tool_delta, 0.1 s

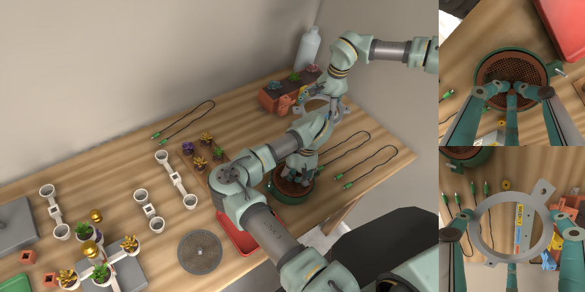R 371 762 739, 0 100 0, -7 0 100, 136, tips 0 -78 147, 65 38 147, -64 37 147. L 266 857 526, 0 100 0, -90 0 -43, 9, tips 0 12 146, 10 -6 146, -12 -7 146. Base. Camera 918, 3 80 60, 100 -3 0

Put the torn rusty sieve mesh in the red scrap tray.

R500500500500500500485t502523504i469480503m525485503 L500500484500500500491t500489495i487507492m514508492 B500500500
